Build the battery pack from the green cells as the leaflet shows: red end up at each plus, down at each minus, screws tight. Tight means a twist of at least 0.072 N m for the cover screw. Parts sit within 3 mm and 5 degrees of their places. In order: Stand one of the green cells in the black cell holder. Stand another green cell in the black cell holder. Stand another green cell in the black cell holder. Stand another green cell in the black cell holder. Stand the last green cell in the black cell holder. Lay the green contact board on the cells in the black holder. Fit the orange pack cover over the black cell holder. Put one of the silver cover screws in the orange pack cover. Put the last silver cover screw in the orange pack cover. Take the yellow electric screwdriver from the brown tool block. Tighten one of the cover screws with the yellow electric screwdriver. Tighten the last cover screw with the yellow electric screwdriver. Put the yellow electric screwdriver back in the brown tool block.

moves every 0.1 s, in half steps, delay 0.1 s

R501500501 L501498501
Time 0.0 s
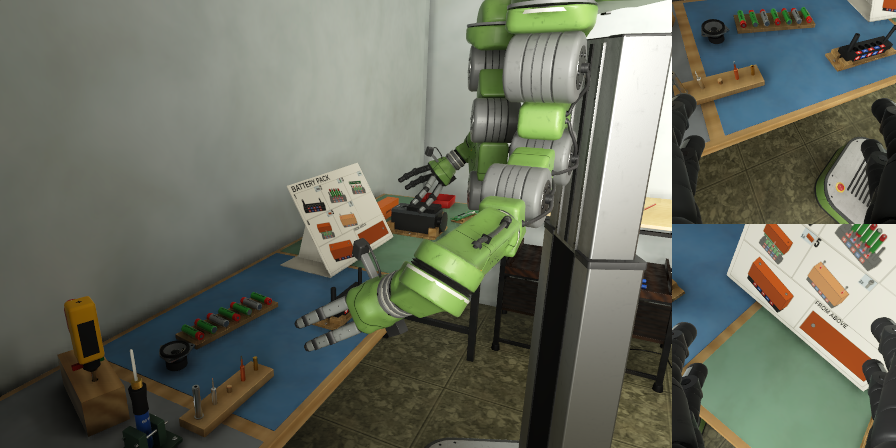C518 R556597616423564507487475596126t518426647i518574647m482574647r482426647e591576539 L503597423458557571582491556126t518574647i518426647m482426647r482574647e572554442

R497500508499496496500t500506500i500494500m500494500r500506500
R490500521500492489500t500512500i500489500m500489500r500511500
R478502541502482479500t500511500i500489500m500489500r500511500
R464502557503472466500t500509499i500490499m500490499r500510499
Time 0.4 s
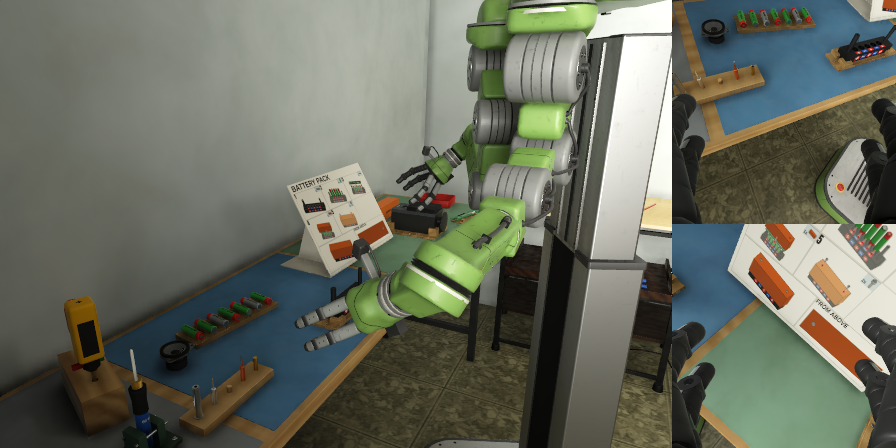C518 R555597618427568504482475595114t518435647i518565647m482565647r482435647e593577542 L503597423458557571582491556126t518574647i518426647m482426647r482574647e572554442

R451500564508468456500t500506500i500489500m500489500r500511500
R447500560515466452500t500505500i500489500m500489500r500511500
R444502540525468454500t500505500i500488500m500488500r500512500
R442502517535472458500t500507500i500489500m500489500r500511500
